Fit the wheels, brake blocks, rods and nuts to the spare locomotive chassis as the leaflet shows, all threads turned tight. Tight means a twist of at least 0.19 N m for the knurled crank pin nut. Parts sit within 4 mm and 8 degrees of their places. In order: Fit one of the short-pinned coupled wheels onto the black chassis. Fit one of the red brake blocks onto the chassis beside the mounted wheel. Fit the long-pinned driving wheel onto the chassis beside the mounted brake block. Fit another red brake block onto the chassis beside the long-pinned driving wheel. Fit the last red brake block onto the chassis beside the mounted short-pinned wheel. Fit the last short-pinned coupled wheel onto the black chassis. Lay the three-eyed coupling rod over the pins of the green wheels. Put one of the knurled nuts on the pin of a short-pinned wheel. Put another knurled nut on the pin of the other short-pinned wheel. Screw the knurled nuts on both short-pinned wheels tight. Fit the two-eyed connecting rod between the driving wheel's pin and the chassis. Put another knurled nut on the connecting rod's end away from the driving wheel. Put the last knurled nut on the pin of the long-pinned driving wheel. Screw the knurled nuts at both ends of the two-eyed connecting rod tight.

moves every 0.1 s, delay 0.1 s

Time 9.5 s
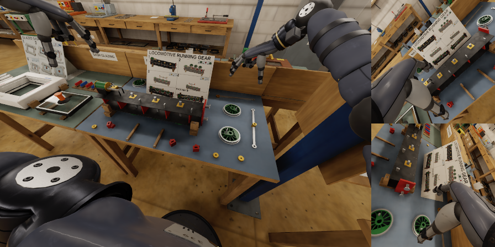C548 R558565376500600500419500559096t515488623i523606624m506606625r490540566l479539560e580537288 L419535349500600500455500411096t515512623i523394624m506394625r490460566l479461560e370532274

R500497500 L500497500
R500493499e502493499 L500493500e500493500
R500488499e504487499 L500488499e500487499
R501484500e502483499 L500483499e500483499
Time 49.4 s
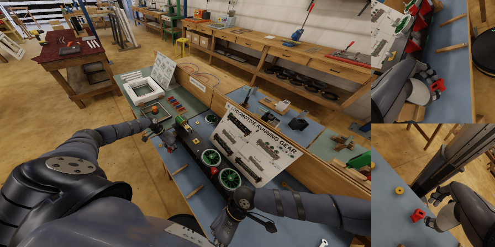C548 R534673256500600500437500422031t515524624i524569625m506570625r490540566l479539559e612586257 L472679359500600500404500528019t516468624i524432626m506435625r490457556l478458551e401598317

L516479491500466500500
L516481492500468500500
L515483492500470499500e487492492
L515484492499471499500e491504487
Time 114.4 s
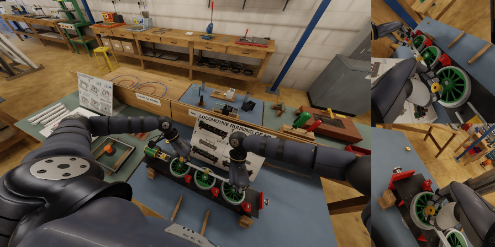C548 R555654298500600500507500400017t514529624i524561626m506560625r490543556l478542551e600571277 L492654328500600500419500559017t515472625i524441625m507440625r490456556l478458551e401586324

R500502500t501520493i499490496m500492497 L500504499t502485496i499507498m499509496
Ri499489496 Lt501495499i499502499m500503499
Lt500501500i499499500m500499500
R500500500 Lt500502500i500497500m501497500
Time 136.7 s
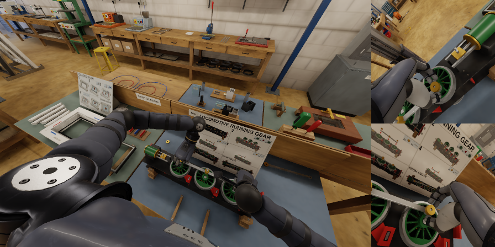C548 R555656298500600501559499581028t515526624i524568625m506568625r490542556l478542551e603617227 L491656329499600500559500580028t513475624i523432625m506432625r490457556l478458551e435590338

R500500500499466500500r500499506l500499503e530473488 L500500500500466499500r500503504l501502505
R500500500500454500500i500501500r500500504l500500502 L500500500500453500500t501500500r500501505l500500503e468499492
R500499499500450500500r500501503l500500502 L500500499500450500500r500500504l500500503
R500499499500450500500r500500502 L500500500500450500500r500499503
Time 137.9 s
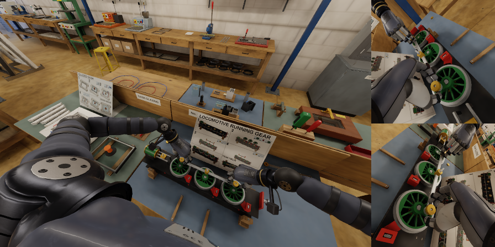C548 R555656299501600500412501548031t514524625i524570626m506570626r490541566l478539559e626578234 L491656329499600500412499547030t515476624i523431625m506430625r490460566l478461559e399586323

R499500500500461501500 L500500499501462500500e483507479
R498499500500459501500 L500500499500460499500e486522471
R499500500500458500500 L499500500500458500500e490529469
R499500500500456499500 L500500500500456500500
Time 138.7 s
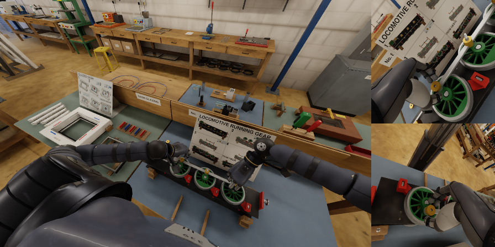C548 R555656298500600501430500428031t514524625i524569626m506570626r490541566l478539559e613580260 L491655329500600500430500429030t515476624i523431625m506430625r490460566l478461559e394604301

R501500500500450499500e474490532 L500501500500449501500
R501500500500453499500 L501501499500452501500
R501500500500471499500 L501501498500470501500
hold
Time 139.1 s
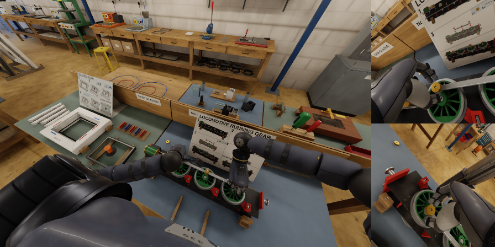C548 R555656299500600501503501400031t514524625i524569626m506570626r490541566l478539559e602576274 L492656329501600501503500400030t515476624i523431625m506430625r490460566l478461559e415627287

hold
Rt501505500i500494500m500495500 L500500499499500501500t500497500i500502500m500503500
Rt501506500 Lt500496500i500503500m500504500
Rt500506500m500494500 L500500500t500496500
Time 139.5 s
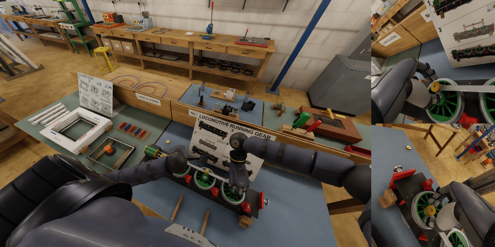C548 R555656299500600501506501400029t515525625i524568626m506569626r490541566l478539559e601576274 L491656329500600500507500400029t515475624i523431625m506431625r490460566l478461559e416627287

Rt500504499i500497499m500498499 Lt500496500i500503500m500504500
Rt501511497i499494498m500496498r500500498l501500498 Lt500501500i500503500
Rt502516495i499492497m500494497r500500497 Li500503500
Rt501515496i499493498m500495498r500500497l501500497 Lt500496499i500499500
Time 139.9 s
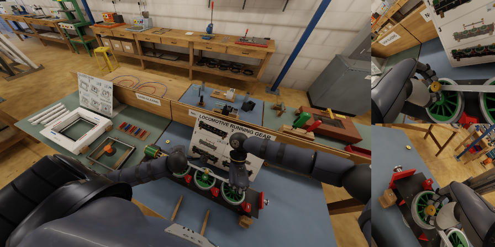C548 R555656299500600501506501400020t515529624i524563625m506564625r490541566l479539559e601576274 L491656329500600500506500400022t515472624i523435625m506436625r490460566l478461559e416628287

Rt501510498i499494499m500496499r500500497 Lt501484496i499504499m500505498r500499498l501500498
Rr500500497l500500498 Lt503473491i499510497m500511496r500500497
Rr500500497l500500498 Lt503470488i499513495m499512494r500500497l501499497
R500500500500503500500t501509498i499496499m500498499r500500497l500500498 L500500501500503500500t503472490i499512496m499512495r500500497
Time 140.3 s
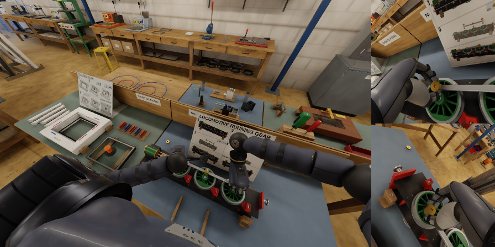C548 R555656299500600501506501400019t515529625i524562626m506563625r490540561l479540555e601576275 L491656328500600500506500400017t515469624i523437625m506438624r490460564l479461558e416628287

R500500500500521500500t501507498i499497499l500501498e509500492 L500500501500521500500t502475491r500500497l501500498
R499500500500540500500t500505499i499498499m500499500r500501498 L500500501500541500500t502477492i498510497m500510496r500500497l500500498
R499500500500549501500t501505499m500499500r500502499 L500500501500549500500t502479493i498508498m500508497r500500497l500500498e450453529
R500500500500550501500i500498499r500501500l500500501 L500500501500551500500t501482494i498506498m500506497l500500498
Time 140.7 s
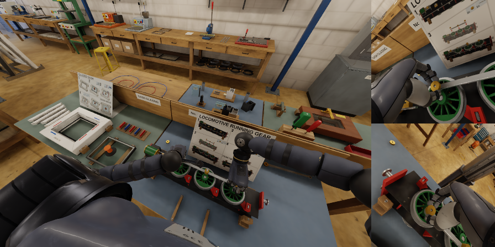C548 R555656299501600501465501406020t514528625i524562626m506564625r490541558l479541553e608578267 L492656329499600500466500406017t515469624i524437624m506438624r490460560l479460555e401615295

R500501500500550501500r500500501e526503466 L500500500500551500500t501484495m500505498r500499497l500499498
R501500500500549501500t502507498i500497499 L500500500499550499500t500486496i499505498l500499498
R501500500501546501500t503508498m500498499 L500500500499547499500t500487496l500499498
R500500500501544500500t503508498i499496499r499501499l500501499e519498466 L500500500499544499500t500485496i500507499r500499499
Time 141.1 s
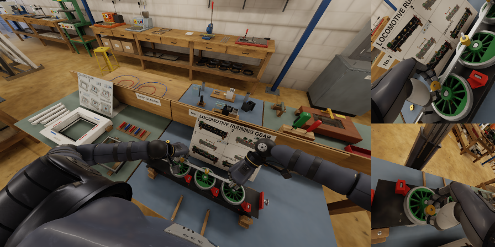C548 R555656299500600500415500448019t514529624i524562625m506563625r490541559l478540554e617579256 L492656328499600500415499447017t516469624i523436625m506437624r490459558l478459552e392599305

R500500500501541500500t503509498i499495499m500497499r499501498l500501498 L499500500500542499500t500483495m500507498l500499499
R500500500500539501500e514493472 L499500501500540499500t501482494i499508498m500508497r499499499
R500500500500538501500t502507498m500498499r500501498l501500498 L499500501499538500500t501485495m500507497r499499499
R500500500500537500500 L500500500499537500500t500488496i499507497m500507497
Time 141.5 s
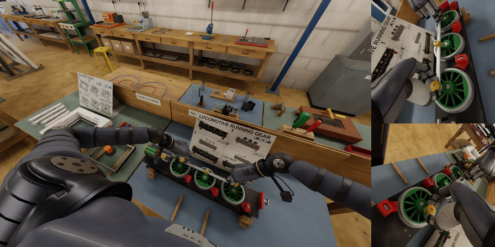C548 R555656299500600500400500509018t515530624i524563626m506563625r490542558l478541552e624577242 L491656329499600501400499508017t515468624i524436625m506437625r490458557l478458551e393589315

R499500500500536500500e506503478 L500500500500536500500t500489497i499506498m500506498
R498500499500535501500t502506499i499496499e502520471 L499500500500536500500r500499500
R499500499501536501500t502507499l500500501e496535465 L499500500500537500500t500487496i499507498m500507498
R500500500500538500500t503509498i499496499 L500500499500538500500t500486496m500507497
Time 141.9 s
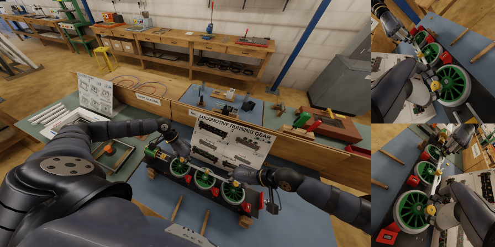C548 R555656298500600500420500559019t514529624i524562625m506563625r490543557l479541551e626579231 L491656329500600501420499559018t515469624i524436625m506437625r490457556l478458551e401592321

R500500500500541499500t504511497i499495498m500497499l500501500 L499500499500540501500
R499500500500545499500 L499500500500544501500t500487496e537504519
R500500500501549500500m500496499l500500499 L500500500500548500500e540498521
R500500501501551500500i498494499m500495499r500500499 L500500500500550500500
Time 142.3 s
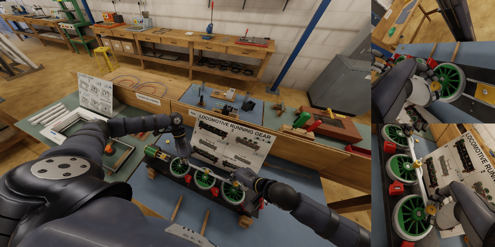C548 R555656298500600500478500597018t515530624i524562625m506564625r490543557l478542551e619599221 L491656329500600501479499598017t514469624i524436625m506437625r490457556l478458551e419594331

R500500501500551500500t503512497i498493498 L499500500500550501500
R500500501500551499500 L499500500500550501500e536490516
R500500500499542499500t503511497 L499500500500540501500e528482516
R499500500499522499500t503510498i499495499m500497499 L499500500500520501500t502485496
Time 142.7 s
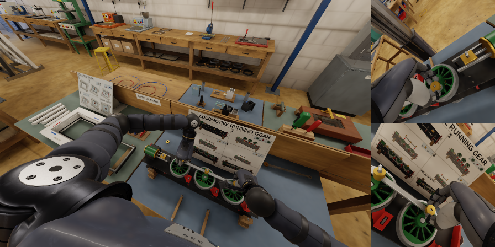C548 R555656299499600501543499590018t515529624i524562625m506563625r490543556l478542551e608613224 L492656329500600501544499590017t514470624i524437625m506437624r490457556l478458551e431593336

Rt502509498m500498499 L499500500
L498500500
Rt502507498i499496499r500500501l501500501
Rt501504499i500497499m500499499 Lt501492498i499503499m500503499
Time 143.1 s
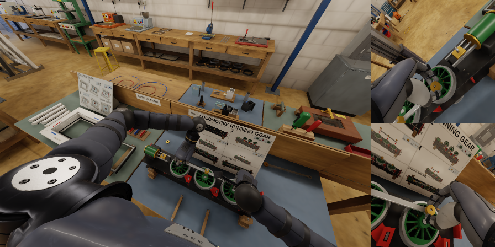C548 R555656299500600501560499580019t515529624i524562626m506563625r490543556l478542551e602617227 L491656329500600501560500580017t514470624i524437625m506437624r490457556l478458551e435590338

Rt500501500i500499500m500499500r500500499l500500499 Lt500499500i500501500m500501500
Rt500499500i500501500m500501500r500500499l500500499 Lt500501500i500499500m500499500
Rt500498500i500503500m500503500 L499500500t500502500i500497500m500497500
Rt500496500i500504500m500504500 Lt500503500i500496500m500496500
Rt500495500i500507500m500506500r500499502l500499501 Lt500503500m500496500
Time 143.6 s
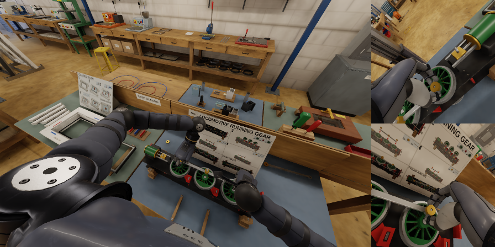C548 R555656299500600500560500580023t515527624i524565626m506565625r490543556l478542551e602617227 L491656329499600501559500580023t514472625i523435625m506435625r490457556l478458551e435590338

R500500499t500497500i500505500m500504500r500497503l501498505 Lt501503500
Rr500499506l501499504 Li500499500m500498500r500500503l500500503
Rr500499504l501498504 Li500498501r500502506l500501504
Rl501499504 Lr500501504l501502506
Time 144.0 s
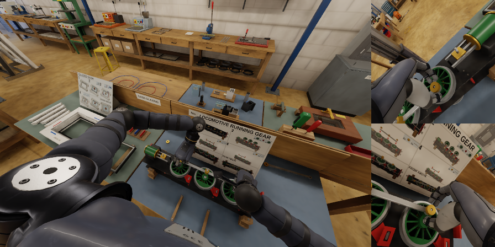C548 R555656298500600500560500580032t515524624i524570626m506570625r490540560l478540555e603617227 L491656329499600501559500581029t515476624i524432625m506431625r490457558l478458552e435590338

R500500500500490500500r500500502l500500504 L501500500500490500500m501499500r500502505l501502503
R500500501500470500500r500500502 L500500500500471499500l500501502
R500500500500455500500r500500502l500500502 L500500500500456499500r500501503l500500502e469499493
R500499499500450500500r500500502 L500500499500450500500r500500502
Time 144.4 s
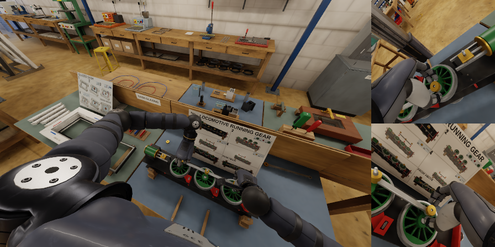C548 R555656299500600500533500594032t515523624i524570626m506570625r490540563l478539559e607613224 L491656329500600501533500594030t515476624i524431626m507430625r490460564l478460557e431591337

R500499499500450500500i500499500r500500502 L500499500500450500500r500500502
R500499500500451501500r500500502 L499499500500451499500l501500501
R500499500500453501500e521459510 L499500500500454499500
R500499501500459501500 L499500500500459499500l500501501
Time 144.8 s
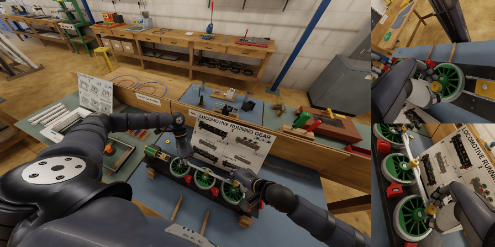C548 R555656298501600500460500592032t515523624i524570626m506570625r490540566l478539560e621596221 L491656329499600500460499592030t515476624i524431626m507430625r490460566l479460559e415590331

R499499499500463501500i500498499 L500500500500462499500l500501501
R497500497500463501500e506472525 L500499499501464499500e474489487
R496500496499463501500 L499499498501465500500m500500501
R495499494498463500500i503495499 L498499498500464500500
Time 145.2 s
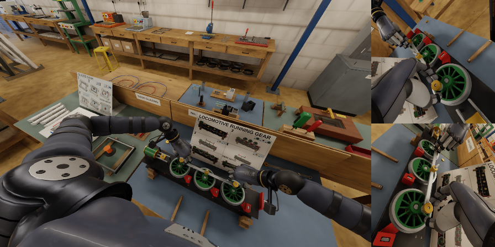C548 R556656300501600502417500556033t515523624i521573626m506570625r490540566l478539560e625582229 L491656328499600500416499555030t515476624i524431626m507430625r490460566l478461560e401586324

R494499491498461500500i504494499 L499500499501463499500e481498484
R493500488498459501500i505493499 L500500500501461499500e483510478
R499500497500458501500i502498500 L502500502501460500500i498498500e486521473
R501501502499458500500i500501500 L502500505501459500500m499500500e491526471
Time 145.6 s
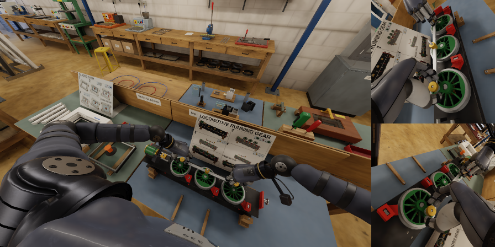C548 R555655299500600501400500501030t515523624i524567625m506570625r490540566l478539560e624580242 L492655329500600500400500501030t515476624i524431626m507430626r490460566l478461560e394586319

R501501504499458499500i499503500 L501502504500457500500e496529472
R499500502499455499500 L500501502500454500500e504535473
R498499499499451499500 L499500499501451501500
R499499499500450499500 L499499499501449501500m501500500
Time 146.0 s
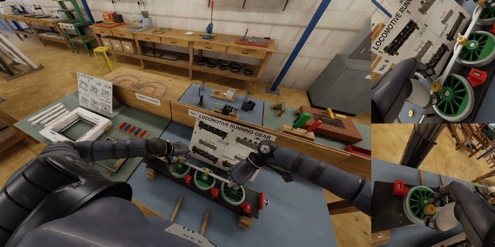C548 R555656298500600501427500431032t515523624i524570625m506570625r490540566l478539560e614581259 L492656328500600500427500432031t515476624i523430626m506430625r490460566l478461560e393603302

R500500499500449499500 L499500500501449500500
R501501501500449499500e474489534 L500501500501449501500
R501500501500451499500 L501501500500450501500
R500500501499467499500 L500500499499466501500
